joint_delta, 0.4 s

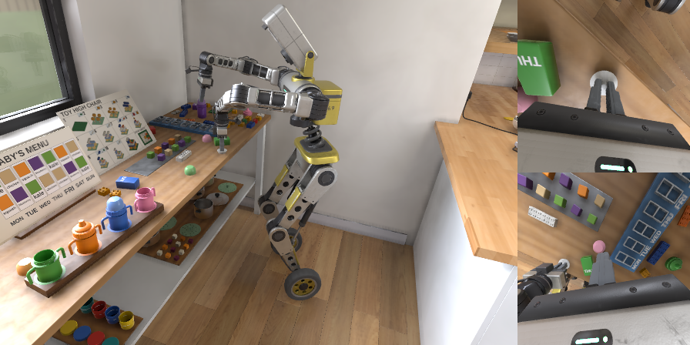R joints 93 59 -78 98 88 -95 29, 483 -300 222, 18 3 -98, 17 -99 0, 0. L joints 96 -12 -119 75 105 -63 -101, 394 -111 28, 0 0 -100, 5 100 0, 10. Torso joints 391. Base. Camera 518 1423 734, -18 -86 -48, -98 18 4

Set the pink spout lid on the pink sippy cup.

R486601510558510494548546 L558520548532531453502490 B500500500
